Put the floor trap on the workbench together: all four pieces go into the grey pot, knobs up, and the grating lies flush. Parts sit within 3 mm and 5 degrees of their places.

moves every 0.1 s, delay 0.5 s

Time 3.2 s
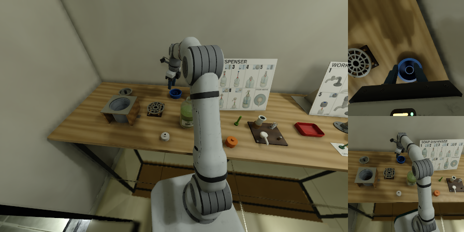C546 R497612426488599506547500588042e519534333

R516513497
R519520497
R515524498
R509524499
R504520500
R500512499
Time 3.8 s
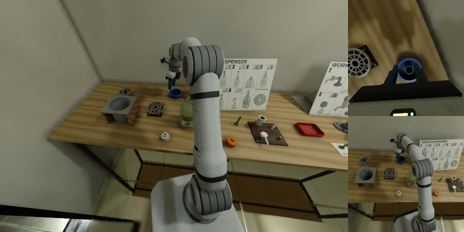C546 R499613426487599506547500588042e521533333

hold
R500501499
R500500500500500499481
hold
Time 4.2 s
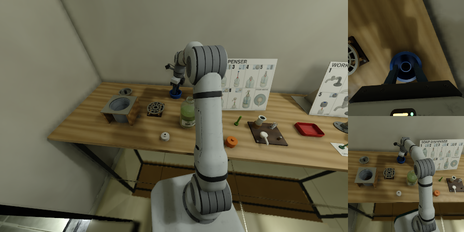C546 R504623425487599506547501588042e522534334

hold
hold
hold
hold
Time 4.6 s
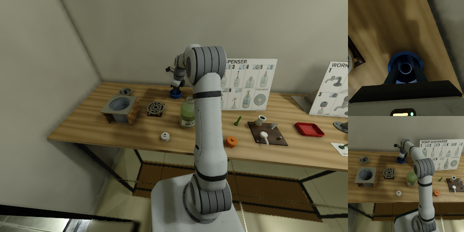C546 R504625425487599506547500588042e522535335

R500487499
R497472498500500500490
R488462492
R478460485500499500500
R470464479
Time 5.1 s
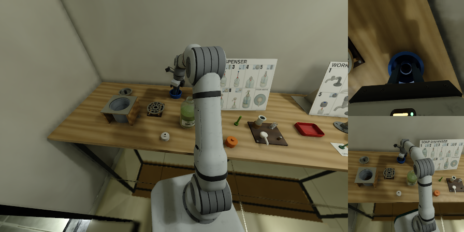C546 R504625425488599506547500588030e522535335

R465470476499498499500
R461477474
R459481473499498499500
R458484471499498500500
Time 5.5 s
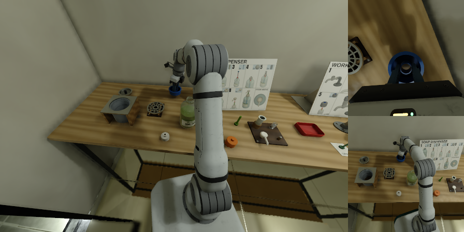C546 R501614422488599507547500588030e521531329

R458486471499498500500
R457488471499498499500
R457490471499498499500
R457491471499498500500
